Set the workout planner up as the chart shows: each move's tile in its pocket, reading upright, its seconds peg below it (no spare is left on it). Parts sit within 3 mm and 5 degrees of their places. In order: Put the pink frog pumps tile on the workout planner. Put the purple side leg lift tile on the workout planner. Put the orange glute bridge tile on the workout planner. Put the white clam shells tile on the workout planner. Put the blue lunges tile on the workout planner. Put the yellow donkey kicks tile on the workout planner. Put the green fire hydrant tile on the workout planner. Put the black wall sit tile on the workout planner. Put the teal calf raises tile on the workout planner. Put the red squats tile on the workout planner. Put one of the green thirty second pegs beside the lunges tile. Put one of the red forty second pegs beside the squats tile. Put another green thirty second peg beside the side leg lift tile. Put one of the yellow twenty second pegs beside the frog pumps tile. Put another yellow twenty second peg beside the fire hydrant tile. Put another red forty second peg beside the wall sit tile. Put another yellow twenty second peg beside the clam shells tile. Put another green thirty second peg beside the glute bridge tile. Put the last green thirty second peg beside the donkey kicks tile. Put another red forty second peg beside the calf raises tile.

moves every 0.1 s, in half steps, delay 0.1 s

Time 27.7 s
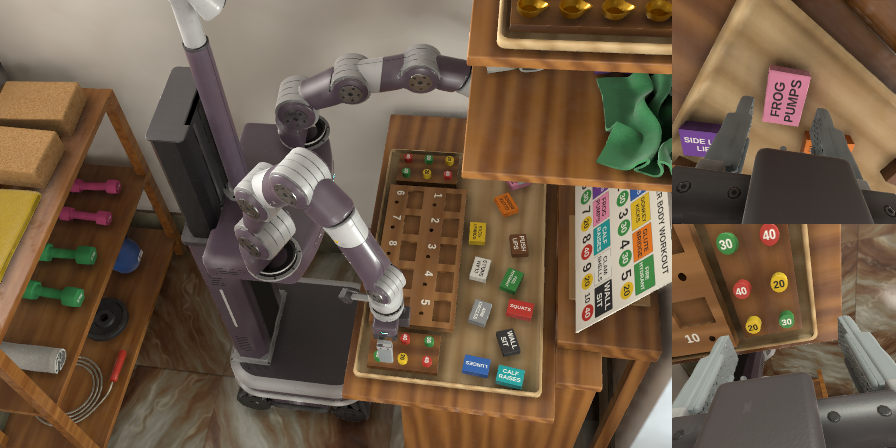C554 R491882444500600500482500402094e456770470 L581904571504600502529500404054e518812575

hold
hold
hold
L497504500
L496510501500502500500
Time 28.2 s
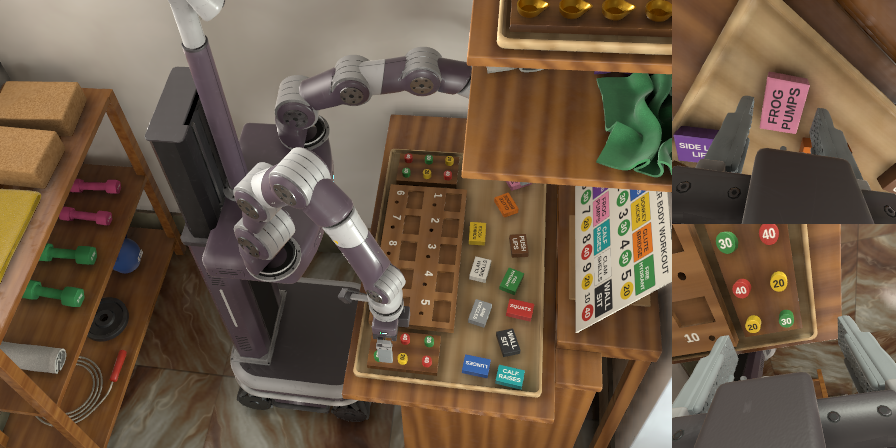C554 R491882444500600500482500402094e456770470 L581905571505600501530500405054e519813575

L496520501
L497526500
L497524500
L498516501
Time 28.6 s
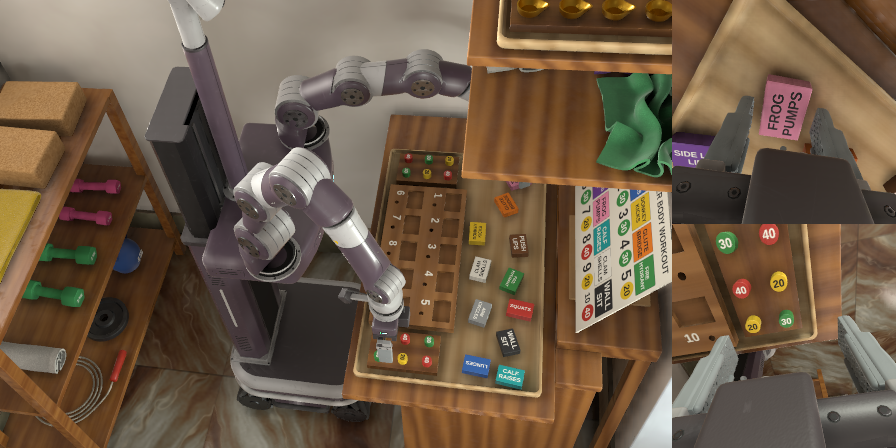C554 R491882444500600500482500402094e456770470 L581909571505600501529500404054e519816575

L498508501
hold
hold
hold
L498498501500500500460
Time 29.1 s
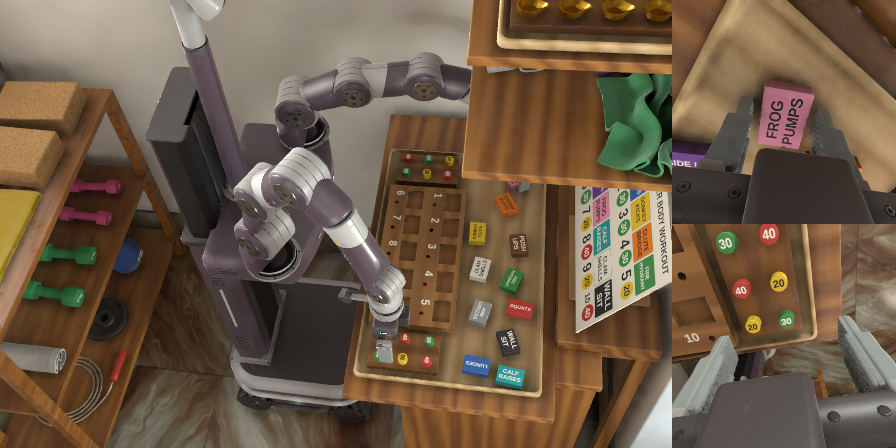C554 R491882444500600500482500402094e456770470 L581911571505600501529500404054e520817575

L498498501500500500460
L498498501499500498460
L497498500499500498490
L497492500500500500490
